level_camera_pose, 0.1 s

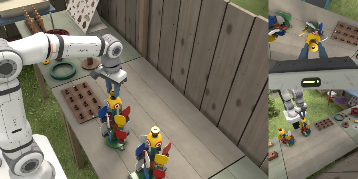R -79 759 798, 0 100 0, -79 0 61, 29. Base. Camera 1939, 1 68 73, 100 -1 0
R480690450500600500421500561029 B500500500

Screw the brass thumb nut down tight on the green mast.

R480690450500600500420500561044
